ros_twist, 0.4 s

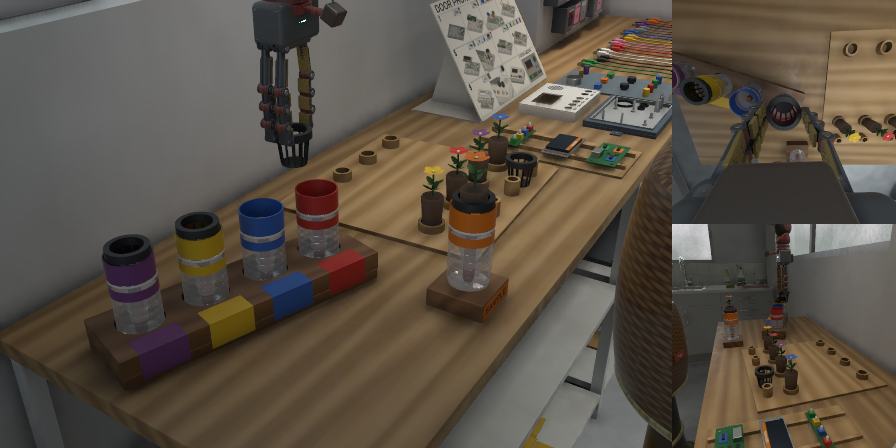R 558 390 245, 1 0 -100, 37 -93 1, 55. Base. Camera -304 927 614, 72 -51 -47, -59 -81 -3

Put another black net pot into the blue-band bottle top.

twist: {linear: {x: -0.085, y: 0.181, z: -0.026}, angular: {x: 0.00, y: 0.00, z: 0.00}}
gripper: {position: 0.049}
cmd_vel: {linear: {x: 0.000, y: 0.000}, angular: {z: 0.000}}
